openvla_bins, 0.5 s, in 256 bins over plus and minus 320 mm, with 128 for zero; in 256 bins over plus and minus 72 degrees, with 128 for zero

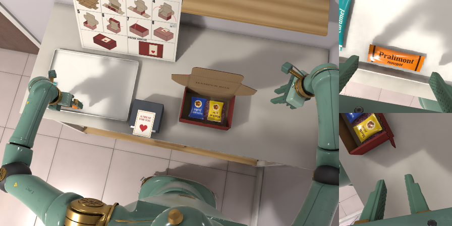R 372 -58 943, -29 15 95, 44 -86 27, 29. L -422 -36 1114, 1 20 98, 99 13 -4, 108. Base. Camera 1923, -1 -22 -98

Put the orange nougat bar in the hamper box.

128 128 128 128 128 128 68 128 129 136 128 128 128 251 128 128 128
